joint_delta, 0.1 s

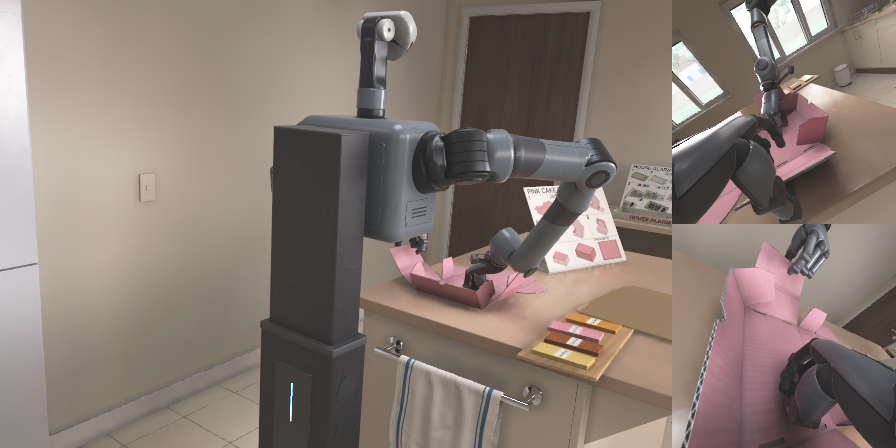R joints 80 53 -124 99 -20 -5 110, 493 -62 -3, -1 2 -100, 57 82 1, 0, tips 14 47 102, 24 44 104, 6 43 69, -13 41 62. L joints 33 55 -37 94 111 -72 -63, 506 169 79, -15 -21 -97, -1 98 -21, 30, tips 17 -15 108, 27 -78 109, 6 -44 75, -13 -40 67. Torso joints 781. Base. Camera -1009 -811 557, 74 63 -22, 65 -75 5

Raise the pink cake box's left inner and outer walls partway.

R481487500475500506495501t505501502i500500501m500500500r500500500 L531492497531489500561500t500500500i500500500m500500500r500500500 T499 B500500500
